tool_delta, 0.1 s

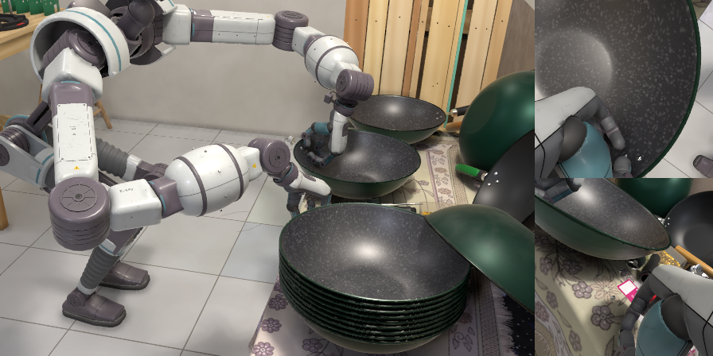R 125 790 1279, 4 100 1, 96 -4 27, 0, tips 24 47 134, 27 68 136, 9 56 81. L 131 723 1582, -73 55 41, -44 -83 35, 3, tips 24 -41 133, 27 -75 135, 9 -54 93. Base. Camera 1347, 1 46 89, 100 -2 0

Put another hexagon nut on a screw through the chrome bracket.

R500500502t500504498i501495497m500500500 L500500500500500500499t500500500i500500500m500500500 B500500500
